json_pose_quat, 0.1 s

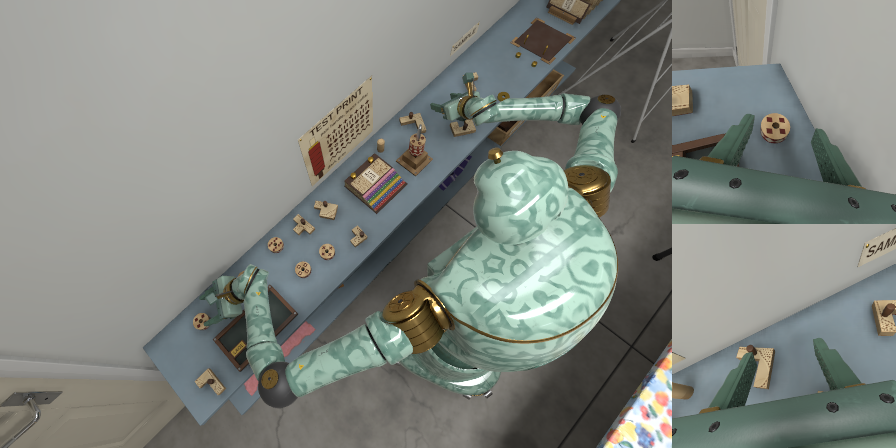R 589 -331 129, 79 -9 -61, -12 -99 0, 67. L 466 652 89, 26 80 -54, 95 -31 0, 67. Base. Camera 29 382 1182, 36 -15 -92, -57 -82 -9
{"right": {"position": [0.589, -0.331, 0.129], "rotation": [0.026, 0.896, -0.055, 0.440], "gripper": 0.067}, "left": {"position": [0.466, 0.652, 0.089], "rotation": [0.281, -0.710, -0.518, -0.386], "gripper": 0.067}, "base": [0.000, 0.000, 0.000]}

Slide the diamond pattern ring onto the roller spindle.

{"left": {"position": [0.468, 0.675, 0.071], "rotation": [0.289, -0.704, -0.523, -0.384]}}
